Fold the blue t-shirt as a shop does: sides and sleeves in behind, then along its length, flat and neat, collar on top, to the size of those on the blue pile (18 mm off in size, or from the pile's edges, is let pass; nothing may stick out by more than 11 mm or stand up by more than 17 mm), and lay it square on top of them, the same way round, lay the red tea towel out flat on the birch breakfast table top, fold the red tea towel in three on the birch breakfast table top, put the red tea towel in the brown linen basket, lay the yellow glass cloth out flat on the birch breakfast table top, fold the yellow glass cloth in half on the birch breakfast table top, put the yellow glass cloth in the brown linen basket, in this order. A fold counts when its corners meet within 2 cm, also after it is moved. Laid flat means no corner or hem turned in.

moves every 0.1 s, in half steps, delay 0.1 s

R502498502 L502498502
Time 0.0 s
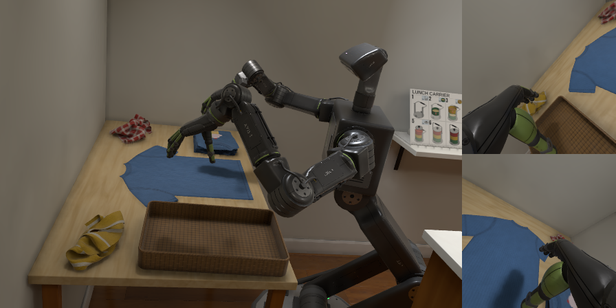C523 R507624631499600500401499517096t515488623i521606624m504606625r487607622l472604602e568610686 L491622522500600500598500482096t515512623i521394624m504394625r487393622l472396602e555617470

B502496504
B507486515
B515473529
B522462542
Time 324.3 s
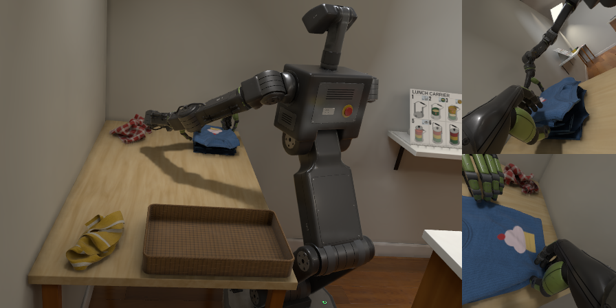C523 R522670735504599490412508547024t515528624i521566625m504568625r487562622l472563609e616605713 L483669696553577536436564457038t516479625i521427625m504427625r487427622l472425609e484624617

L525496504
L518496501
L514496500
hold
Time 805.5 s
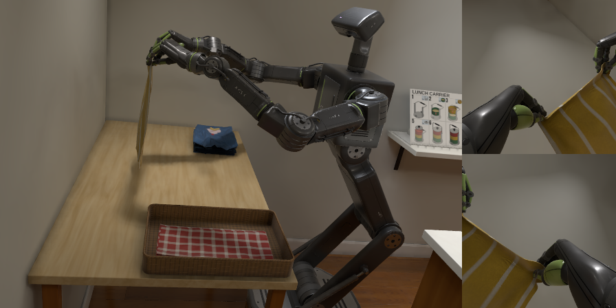C523 R444569634424557470447418478000t512541625i518554626m502549626r488547622l473549609e543591707 L451569574425557533553582477000t512453624i522449626m503447627r488453622l472451610e561593519

hold
hold
hold
hold
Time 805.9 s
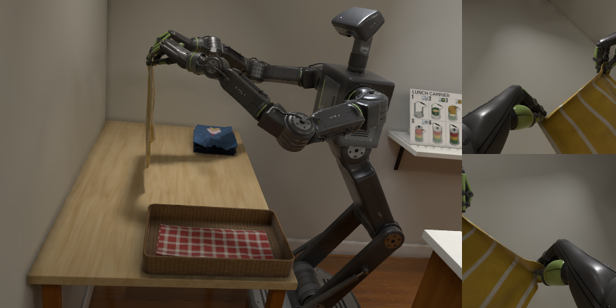C523 R444569634424557470447418478000t512541625i518554626m502549626r488547622l473549609e543591707 L451569574425557533553582477000t512453624i522449626m503447627r488453622l472451610e561593519

hold
hold
hold
hold
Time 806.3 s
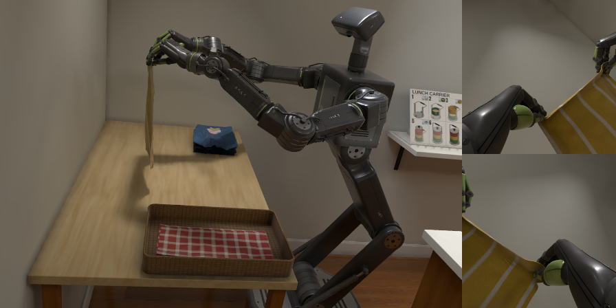C523 R444569634424557470447418478000t512541625i518554626m502549626r488547622l473549609e543591707 L451569574425557533553582477000t512453624i522449626m503447627r488453622l472451610e561593519

hold
hold
hold
hold
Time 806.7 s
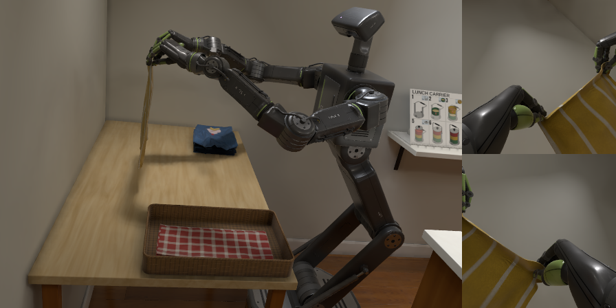C523 R444569634424557470447418478000t512541625i518554626m502549626r488547622l473549609e543591707 L451569574425557533553582477000t512453624i522449626m503447627r488453622l472451610e561593519

hold
hold
hold
hold
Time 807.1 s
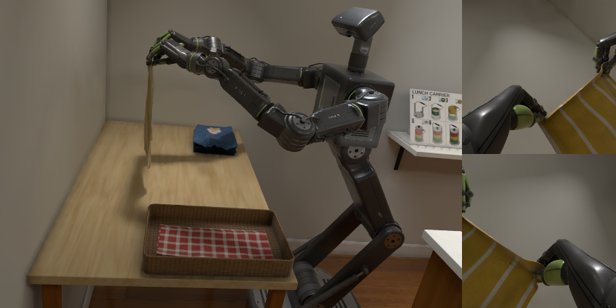C523 R444569634424557470447418478000t512541625i518554626m502549626r488547622l473549609e543591707 L451569574425557533553582477000t512453624i522449626m503447627r488453622l472451610e561593519

hold
hold
hold
hold
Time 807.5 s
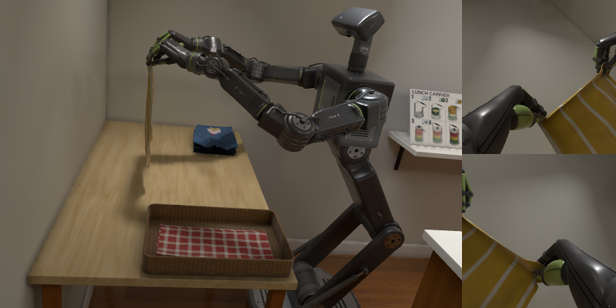C523 R444569634424557470447418478000t512541625i518554626m502549626r488547622l473549609e543591707 L451569574425557533553582477000t512453624i522449626m503447627r488453622l472451610e561593519

hold
hold
hold
hold
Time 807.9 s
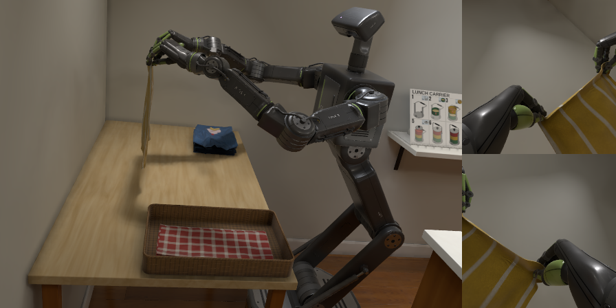C523 R444569634424557470447418478000t512541625i518554626m502549626r488547622l473549609e543591707 L451569574425557533553582477000t512453624i522449626m503447627r488453622l472451610e561593519

hold
hold
hold
hold
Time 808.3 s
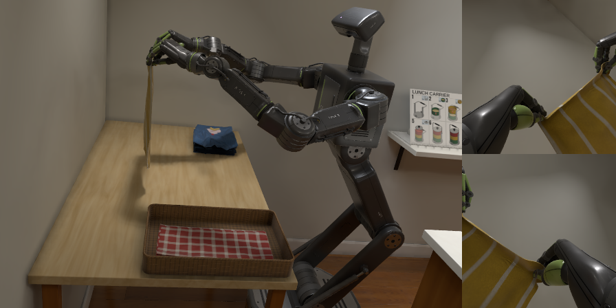C523 R444569634424557470447418478000t512541625i518554626m502549626r488547622l473549609e543591707 L451569574425557533553582477000t512453624i522449626m503447627r488453622l472451610e561593519

hold
hold
hold
hold
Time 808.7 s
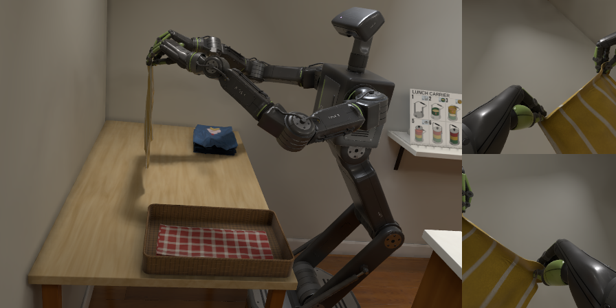C523 R444569634424557470447418478000t512541625i518554626m502549626r488547622l473549609e543591707 L451569574425557533553582477000t512453624i522449626m503447627r488453622l472451610e561593519

hold
hold
hold
hold
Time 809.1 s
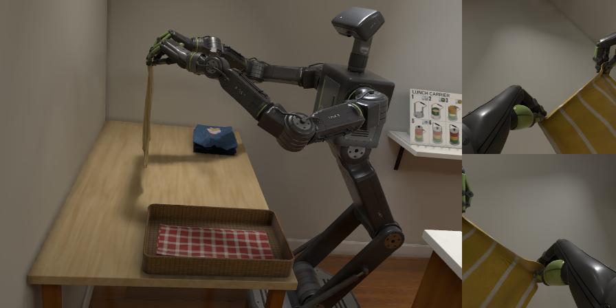C523 R444569634424557470447418478000t512541625i518554626m502549626r488547622l473549609e543591707 L451569574425557533553582477000t512453624i522449626m503447627r488453622l472451610e561593519

hold
hold
hold
hold
hold
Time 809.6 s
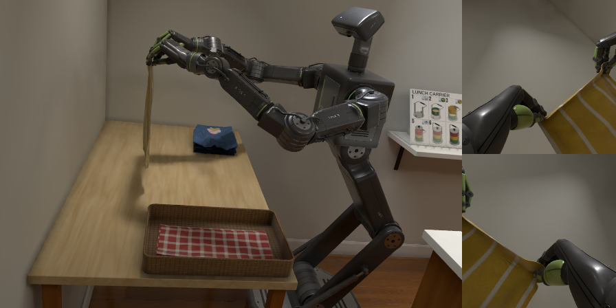C523 R444569634424557470447418478000t512541625i518554626m502549626r488547622l473549609e543591707 L451569574425557533553582477000t512453624i522449626m503447627r488453622l472451610e561593519

hold
hold
hold
R498508502 L498506498
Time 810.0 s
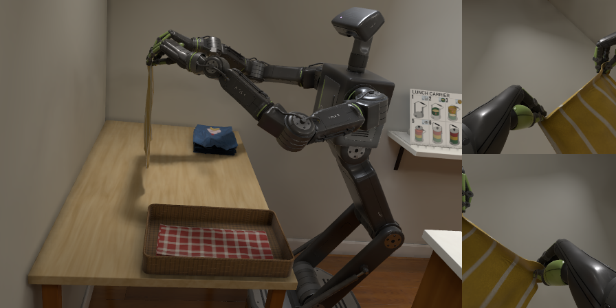C523 R444569634424557470447418478000t512541625i518554626m502549626r488547622l473549609e543591707 L451569574425557533553582477000t512453624i522449626m503447627r488453622l472451610e561593519

R492518501 L492516497
R486532502500500498500 L487532496
R484546500 L483544494498498498500
R486560500501500496500 L485556494497498496500
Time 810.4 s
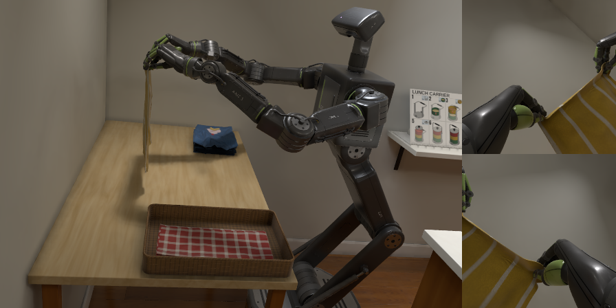C523 R441574634424558470447418478000t512541625i518554626m502549626r488547622l473549609e542592706 L449574574425558533553582477000t512453624i522449626m503447627r488453622l472451610e561594520

R490570501503500493500e501522494 L491564495497500494500
R501572504503502492500 L504572497497500492500
R515572506505500491500 L516570498495498491500
R533566507504500489500 L531566502494498489500
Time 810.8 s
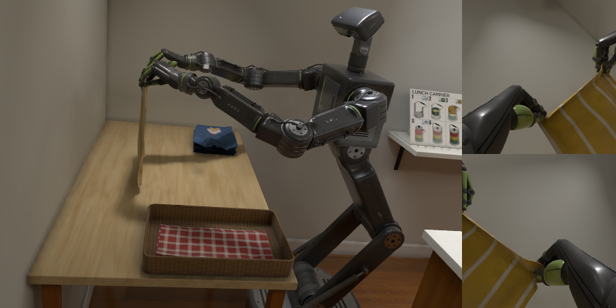C523 R440589634427562471442421477000t512541625i518554626m502549626r488547622l473549609e543598705 L447589573428562532557579476000t512453624i522449626m503447627r488453622l472451610e561599521

R546560509504500487500 L545558503494500489500
R554552510504500487500 L555554504494500489500
R560550509504500489500 L561550503494500489500
R562548511504500489500 L563548503494498489500
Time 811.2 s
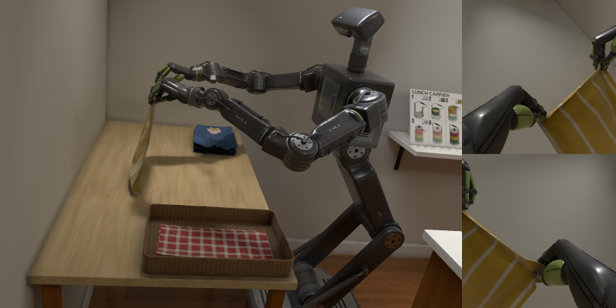C523 R449602635432568473436427475000t512542625i518554626m502549626r488547622l473549609e547604710 L456601575433568529563573473000t512453624i522449626m503447627r488453622l472451610e566607518

R562546511504500489500e525510533 L563546505494500489500
R560546511506500489500 L561548505494500489500
R560550509506500487500 L559548505494500487500e531518479
R558552510506500487500 L559552505494500487500e530516481
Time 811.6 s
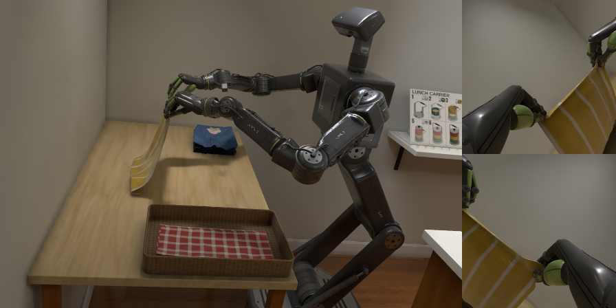C523 R462613637438574475431433472000t512542625i518554626m502549626r488547622l473549609e553607716 L469612576438574527568567471000t512452624i522449626m503447628r488453622l472451610e574614514

R556550510506500487500 L557552504494500487500e530516483
R554550508506500487500 L555550504494498487500e528516486
R550550509504500487500 L553548504494498487500e527514488
R544542508504500487500 L547544503494500489500e523512491
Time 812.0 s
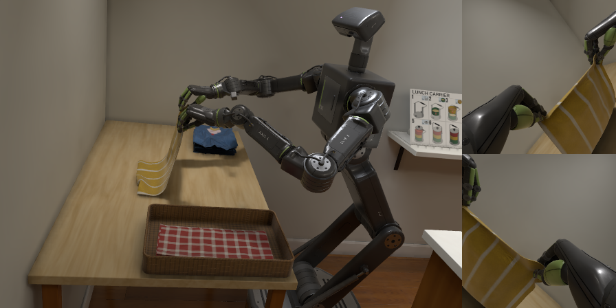C523 R473624638445580478426440470000t512542625i518554626m502549626r488547622l473549609e558610721 L481623578445580524574560469000t512452624i522449626m503447628r488453622l472451610e580618510

R535532507504500489500 L538536500494500489500e517510493
R527526506505500491500 L528526500e511506494
R519518505 L518516499497500494500e506502497
R511508504 L510510499
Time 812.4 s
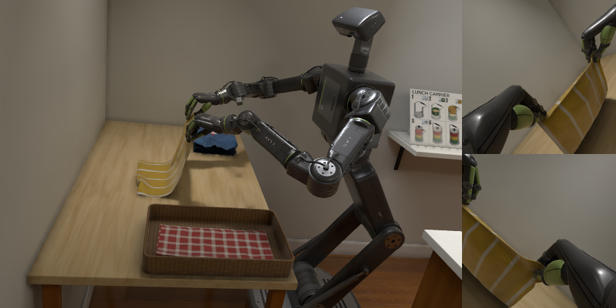C523 R480631639450584480422446469000t512542625i518555626m502550626r488547622l473549609e560611723 L488630578450584522577555467000t512452624i522448626m503447628r488453622l472451610e584621508

R505502503 L506502497
hold
hold
hold
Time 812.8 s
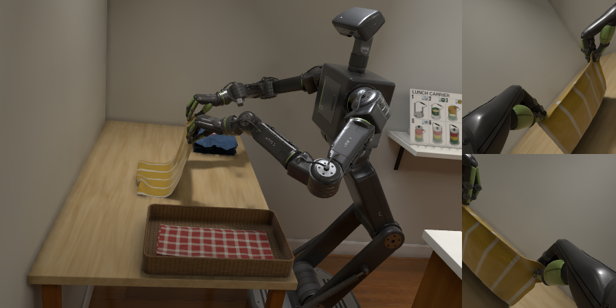C523 R480631639450584480422446468000t512542625i518555626m502550626r488547622l473549609e561612724 L488631579451584522578554467000t512452624i522448626m503447628r488453622l472451610e585621508

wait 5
R509504505502500498500 L510506499498500498500
R515512504501500496500 L516514500497500496500
R523524505503500493500 L524524500495500493500
R531532508505500491500 L530530500495500491500
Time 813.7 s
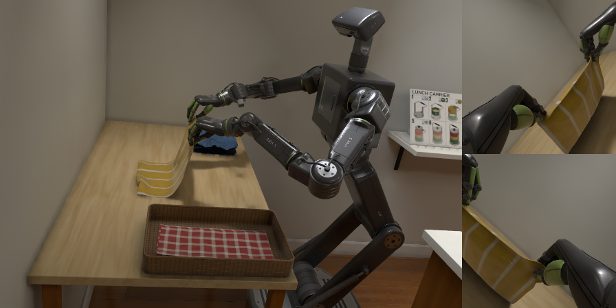C523 R481633639451585480421448468000t512542625i518555626m502550626r488547622l473549609e561612724 L490632579452585522578553467000t512452624i522448626m503447628r488453622l472451610e586621508

R540538508504500489500 L539538502494500489500
R544542508504502487500 L547546503494498487500
R546546507506502487500 L549546503492498487500
R548546507506500487500 L549546503492500487500
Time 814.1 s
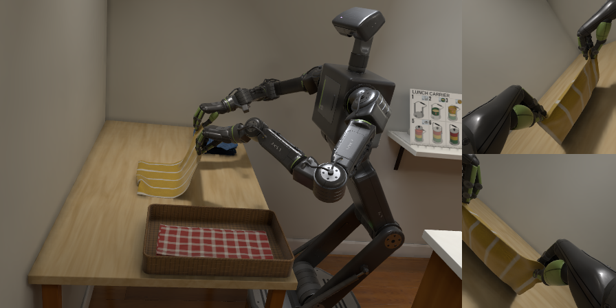C523 R490642640459589483417455467000t512542625i518555626m501550626r488547622l473549609e564614726 L499641580460590518583544465000t512452624i522448626m503446628r488453622l472451610e589623507

R550544509506500487500 L549546503494500487500
R550544509506500487500 L551546503494500487500
R550542509506500487500e512500510 L551546503494500487500
R550542509506500487500 L551546505492500487500
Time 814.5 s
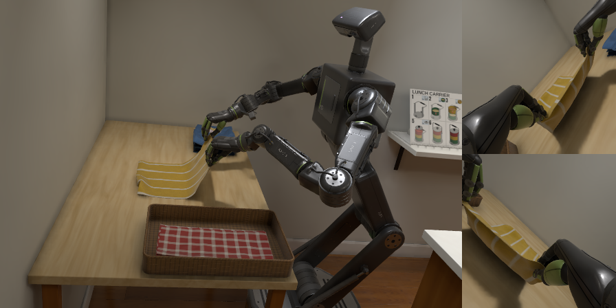C523 R500652641467593487413464465000t512542625i518555626m501550626r488547622l473549609e567616727 L509651581467593515586536463000t512452624i522448626m503446628r488453622l472451610e594626507

R550540509504500487500 L553544504492500487500
R550542511504500487500 L553542504494500487500
R552540511506500487500 L553544504494500487500
R552538511506500487500 L553542504492500489500
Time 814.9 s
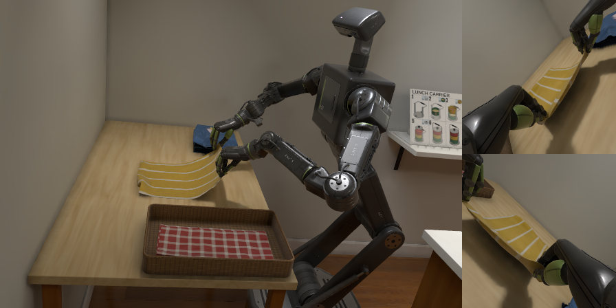C523 R510661643475596490410473464000t512542625i518555626m501550626r488547622l473549609e570617729 L519660582476596511589527462000t512452624i522448626m503446628r488453622l472451610e598629506

R554536508506500489500 L555540502494500489500
R554536508504500489500 L557540502494500489500
R554532508505500491500 L557538504495500491500e522506497
R554528510503500493500 L555534504495500493500
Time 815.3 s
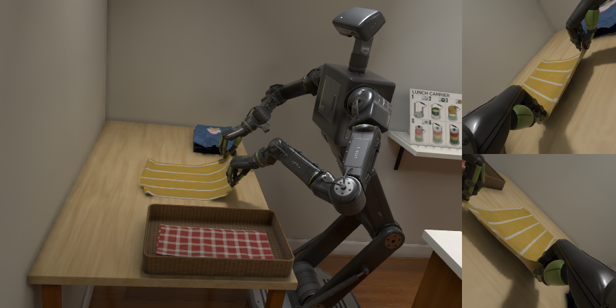C523 R521669644483598493409481464000t512542625i518555626m501550626r488547622l473549609e574620730 L531669584483598508590519461000t512452624i522448626m503446628r488453622l472451610e603631506

R548524509503500493500 L549528501495500493500
R540518508t506534484 L540520500
R529512508 L530514500497500496500
R521508507502500498500e505494507 L524510498
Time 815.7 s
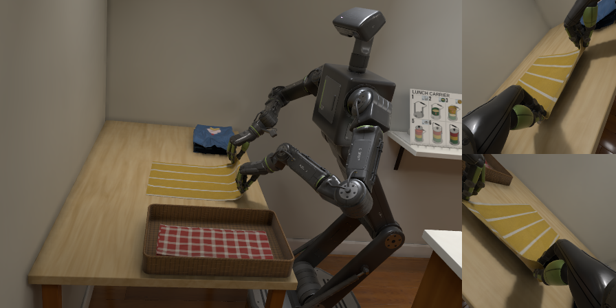C523 R530674645486599494408485463000t513542625i518555626m501550626r488547622l473549609e578621731 L540674585486599507591515461000t512452624i522448626m503446628r488453622l472451610e608633506

R513502506 L514506498
hold
hold
hold
R505500503t506528486i502482492m503492495r499503500l499503501 L505502495t506475488i497518492m502512493r499498500l500498500
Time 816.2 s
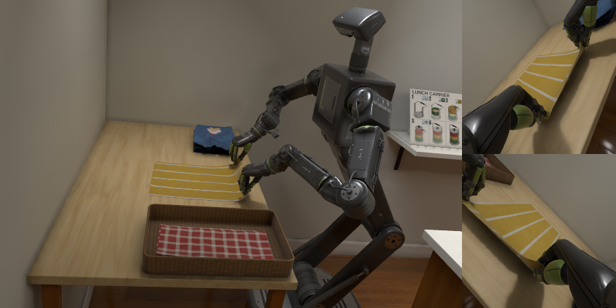C523 R532674645487599495408486463000t512543625i518555626m501550626r488547622l473549609e578621732 L541675585487599507591515461000t512452624i522448626m503446628r488453622l472451610e609633506

R507502505t504508496i503497498m502504499r498512501l497511502 L508504497t504497498i498500499m501498497r499489501l498490501
R511504504t502484500i502514500m502521500r499523501l498523501 L510506497t503523502i499484501m500485498r499477502l499478501
R515506504t500474500i499519499m500524499r500524500l500525500 L512508498t504532501i500477499m500482498r500477500l500476500
R519504503t500471500i499519499m501520499l502517499 L514506500498498498500t505532500i499477498m501485498r501484499
